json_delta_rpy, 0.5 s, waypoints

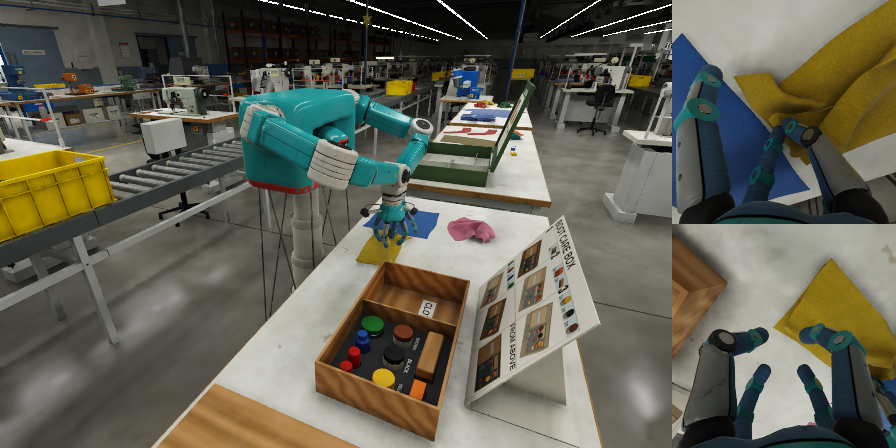R 386 -128 100, 1 0 -100, -2 100 0, 46, tips 0 -29 123, 29 0 123, 0 30 123, -29 0 123. L 340 81 30, 1 0 -100, 27 -96 0, 0, tips 0 7 126, 77 0 121, 0 -5 127, -76 0 122. Base. Camera 676 -1057 616, -41 80 -43, 89 46 -1

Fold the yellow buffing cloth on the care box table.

{"right": {"position": {"x": -0.1, "y": 0.0, "z": 0.0}, "rotation": {"roll": 0.1, "pitch": 0.4, "yaw": 0.4}, "thumb": {"thumb_x": 0.0, "thumb_y": 0.8, "thumb_z": -0.1}, "index": {"index_x": -0.3, "index_y": 0.0, "index_z": -0.1}, "middle": {"middle_x": 0.0, "middle_y": -0.3, "middle_z": -0.1}, "ring": {"ring_x": 0.1, "ring_y": 0.0, "ring_z": 0.1}}, "left": {"position": {"x": 7.9, "y": 4.8, "z": 0.6}, "rotation": {"roll": 0.0, "pitch": 0.0, "yaw": 0.1}, "thumb": {"thumb_x": 0.0, "thumb_y": -21.6, "thumb_z": -13.1}, "index": {"index_x": -0.8, "index_y": 0.0, "index_z": 0.3}, "middle": {"middle_x": 0.0, "middle_y": 27.0, "middle_z": -16.6}, "ring": {"ring_x": 0.4, "ring_y": 0.0, "ring_z": 0.2}}, "base": {"forward": 0.4, "left": 0.1, "turn_left": -0.1}}
